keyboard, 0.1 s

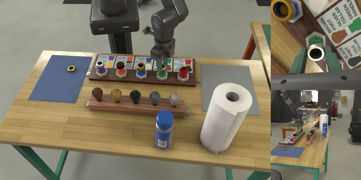R 71 713 718, 0 100 0, 62 0 78, 35. Camera 1566, -5 77 64, 100 6 0

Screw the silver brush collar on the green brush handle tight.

> z15
